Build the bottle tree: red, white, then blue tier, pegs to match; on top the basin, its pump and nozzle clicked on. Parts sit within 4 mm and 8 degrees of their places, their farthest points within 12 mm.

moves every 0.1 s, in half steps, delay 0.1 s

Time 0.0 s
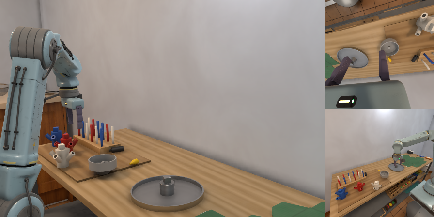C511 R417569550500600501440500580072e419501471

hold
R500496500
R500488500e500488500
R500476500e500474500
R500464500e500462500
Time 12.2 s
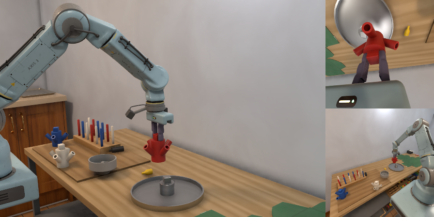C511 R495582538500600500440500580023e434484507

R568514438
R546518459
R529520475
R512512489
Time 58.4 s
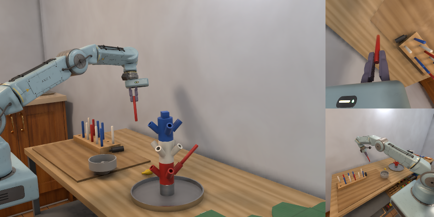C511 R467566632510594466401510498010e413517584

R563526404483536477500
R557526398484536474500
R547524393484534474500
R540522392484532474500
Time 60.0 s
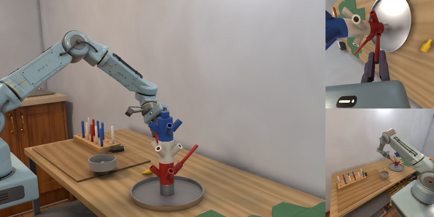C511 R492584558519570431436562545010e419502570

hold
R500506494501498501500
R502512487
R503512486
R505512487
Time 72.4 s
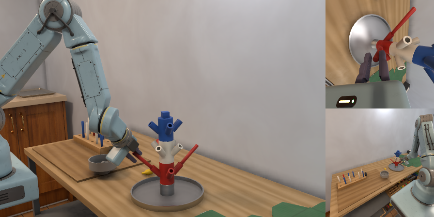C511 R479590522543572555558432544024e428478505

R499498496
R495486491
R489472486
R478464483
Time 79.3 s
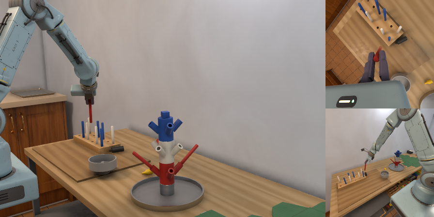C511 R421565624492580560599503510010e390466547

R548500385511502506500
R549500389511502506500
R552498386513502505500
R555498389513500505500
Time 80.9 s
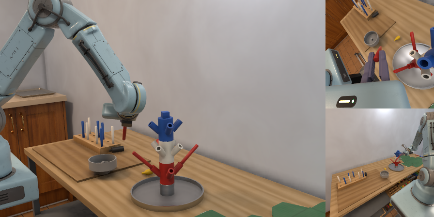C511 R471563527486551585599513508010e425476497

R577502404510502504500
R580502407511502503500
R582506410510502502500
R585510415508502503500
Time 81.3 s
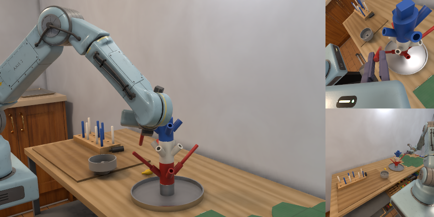C511 R488563506485544589598516509010e436490482

R581516431508502503500
R576524446
R563536473504500502500
R550550500504500502500
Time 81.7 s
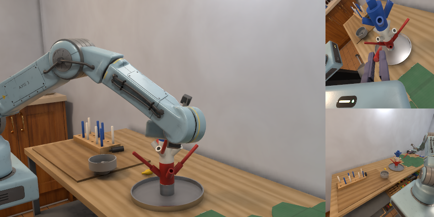C511 R505567489485539591598518509010e445510470

R529558527506502500500
R508560545
R495546544501500501500
R494530531
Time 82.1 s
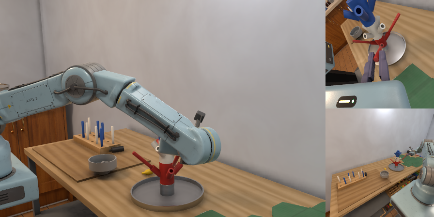C511 R512579493485536592598518509010e451524470

R495518515500500500500
R497506506
hold
hold
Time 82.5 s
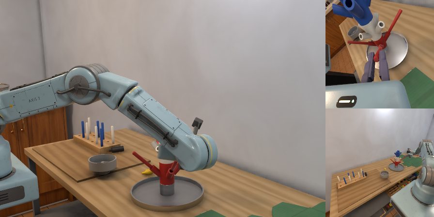C511 R511583497485535592598519509010e452524473

R498506507
R497512511
R495512513
R497512511
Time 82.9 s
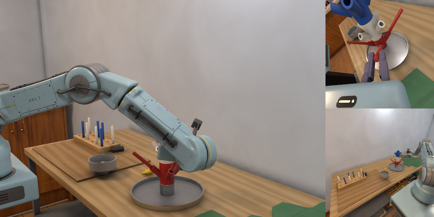C511 R511584499484535592598519509010e452524473

R497514514
R495518518
R493520521
R492524524
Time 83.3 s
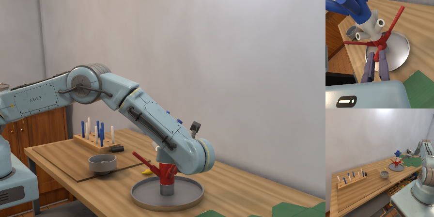C511 R510587501485535592598518509010e453524475

R494526525
R494524525
R495516518
hold
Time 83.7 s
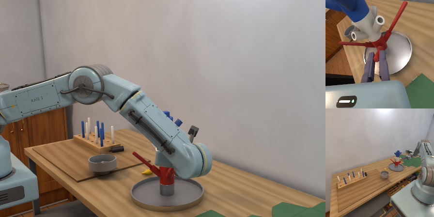C511 R509590505485535592598518509010e453525476

hold
R500506506
R500502500500500500512
R500500500
hold
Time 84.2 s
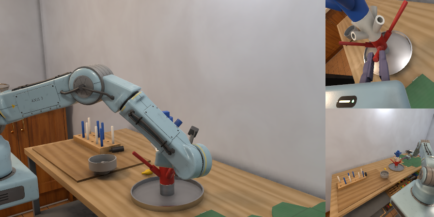C511 R509591505485535593598519509017e453525476

hold
R502498496
R506496486
R509492472
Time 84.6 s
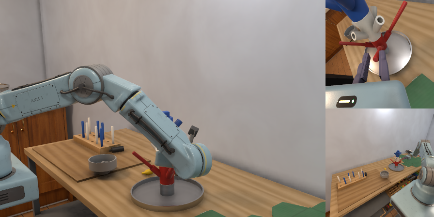C511 R509590504485535592598518509023e453525476

R508482456
R502474451
R481468468499498499500
R458464496
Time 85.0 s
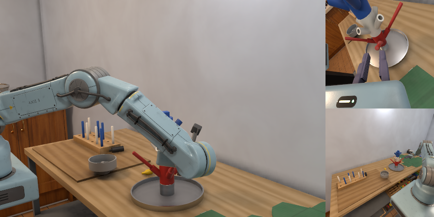C511 R510586495485535592598518509023e452526471

R436462528500498497500
R424466554499496496500
R419470575497496497500
R419474586497494497500
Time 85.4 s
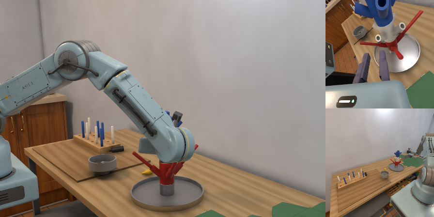C511 R496578503484536592598516511023e446509474

R420478593496494496500
R424484597496494496500
R430488600497492497500
R436492603497492494500
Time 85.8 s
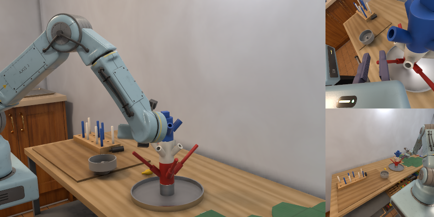C511 R479574523482539590598513514023e439492487

R438494606497492494500
R441498609496492496500
R448502608496492496500
R448502611497492494500
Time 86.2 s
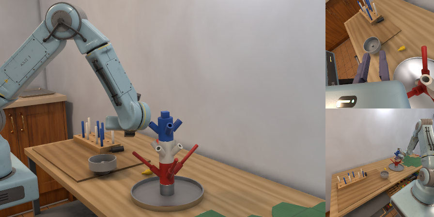C511 R465573547478542588598509520023e433483501

R453506609497492494500
R458510612497492494500
R462514617497492494500
R464516612499492496500
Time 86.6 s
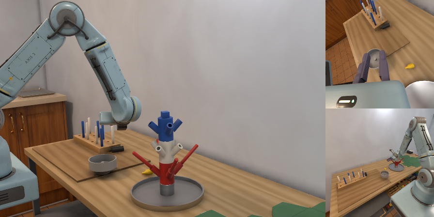C511 R455575573475545586596506526023e430481516

R469518613499492496500
R474522614496494496500
R476526617496494496500
R479530614499494496500
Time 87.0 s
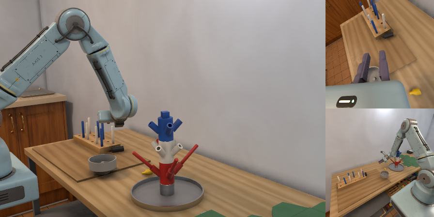C511 R449579598471548583595503531023e429484532

R485532614499494496500
R486536616499494496500
R488540614500494497500
R489544610500496497500
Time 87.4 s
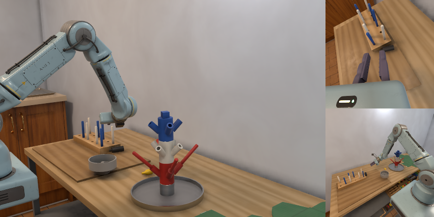C511 R445587624468549581593501536023e428492549

R488544600500496497500
R485544589
R487538568499500499500
R486530546
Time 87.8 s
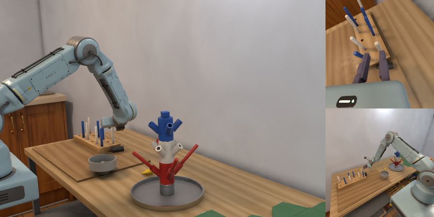C511 R441597645467550580592500539023e428505563

R485522534
R485518525
R491510514
hold
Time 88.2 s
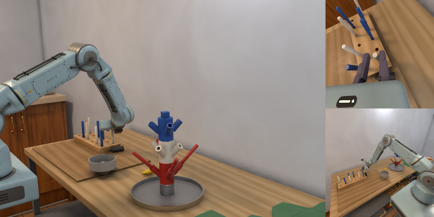C511 R438601652467550580592500538023e426511570

hold
hold
R500500500500498500477
hold
hold
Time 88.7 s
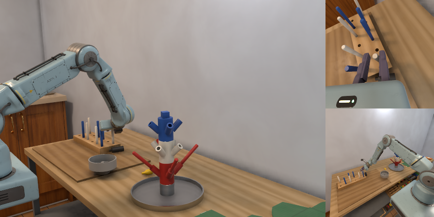C511 R438601652466550580592499539020e426512570

hold
hold
hold
R500498500
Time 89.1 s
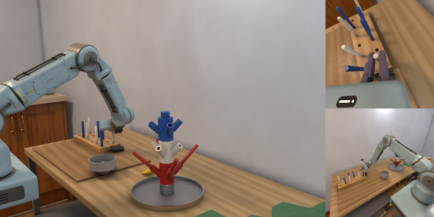C511 R438601652466550580592500539010e426512570

R500486500500502500500
R501470499
R501452499
R506440497499502501500
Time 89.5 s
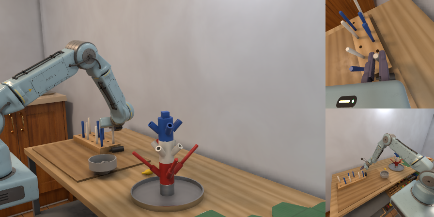C511 R438597652467550580592500538010e425509569

R523432486497506503500
R547430471497508506500
R573438455494512508500
R590454441493514510500
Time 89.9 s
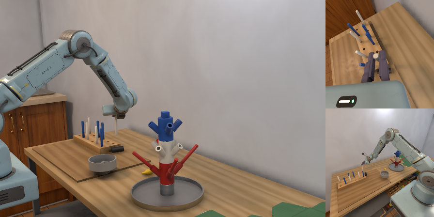C511 R446582648470551580594503534010e422500564

R595466431494518511500
R595472428494520511500
R591478424493520513500
R588482424494522514500
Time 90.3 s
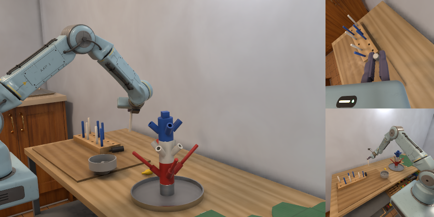C511 R466574633476553581597513520010e426496555

R588484418494524514500
R582486418494524514500
R580486415494526517500
R578488414495526515500
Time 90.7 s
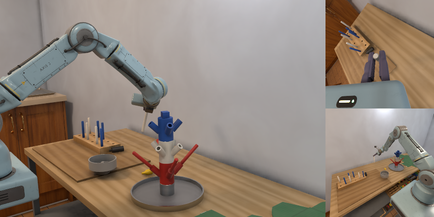C511 R485571614485555582597524501010e432495547

R577488410497526517500
R571488410497526517500
R570488408498526516500
R567488408498526516500
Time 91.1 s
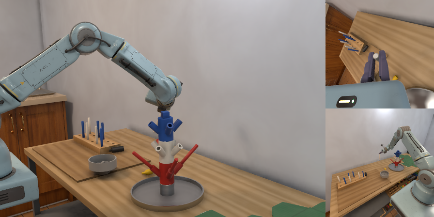C511 R502568594495556583591537481010e437495538

R564490405500528517500
R560488404502528517500
R560486401503526514500
R557488398503524514500
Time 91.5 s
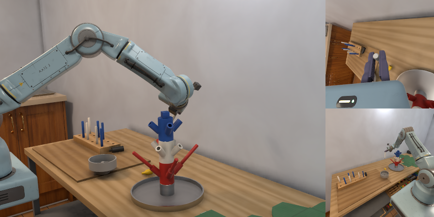C511 R515566573505555583580548463010e441497529

R553488396504524516500
R550488394504524516500
R548486391505522514500
R542488391504520513500
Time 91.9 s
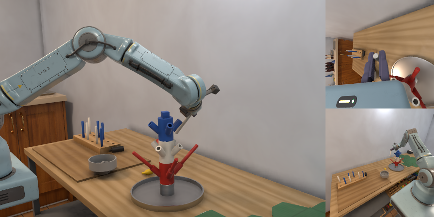C511 R527563549514554583566558452010e446501518

R536488388505520511500
R531488385505518511500
R521494392504514510500
R512498408503510506500
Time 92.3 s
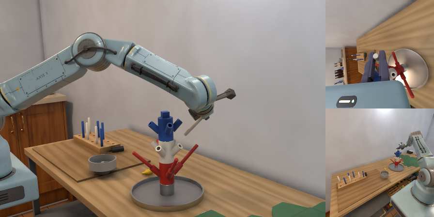C511 R534560524520553583553565446010e450505504

R498508435503508503500
R487518463503506503500
R480522491
R482520504
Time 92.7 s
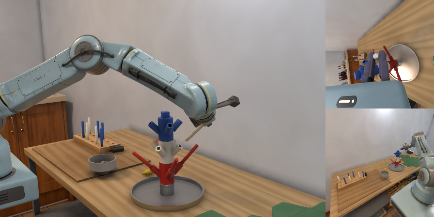C511 R533563512523552583548568444010e450507496

R489514505
hold
R499500501
hold
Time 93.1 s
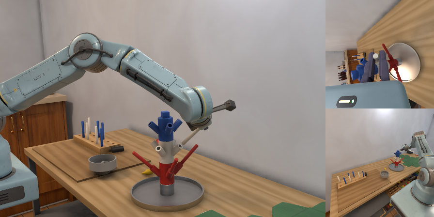C511 R531565513523552582548568444010e449506497

hold
R496506501
R491510505
R490512507
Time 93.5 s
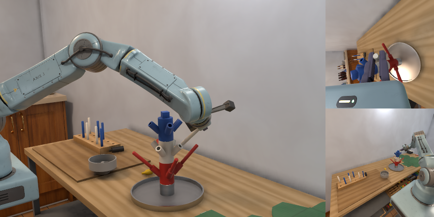C511 R530566513523552582548568444010e449505497

R490510507
R487514507
R484518510
R483522511499500501500
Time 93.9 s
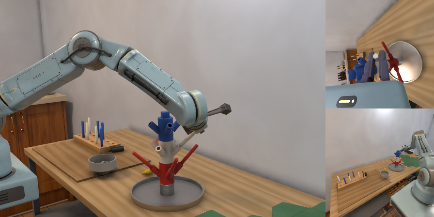C511 R528568514524551582548568444010e449504498

R480526514
R480528514
R480528514
R486520511
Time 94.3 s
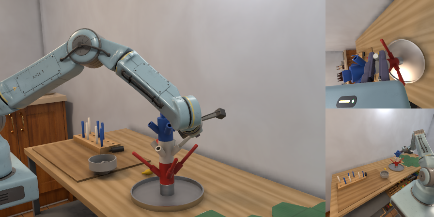C511 R525572516524552582548568444010e448503499

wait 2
R497508503
R500502500500500500513
R501500499
hold
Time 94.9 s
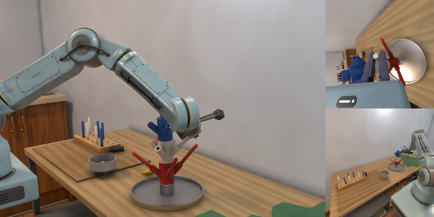C511 R524572516524551582548568444010e448502499

hold
R500498497
R497494486
R494486470
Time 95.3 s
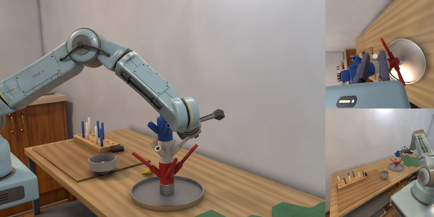C511 R524572516524551582548568444023e448502499

R484476457499498499500
R471466453497496497500
R444460471494494494500
R418458498490490490500
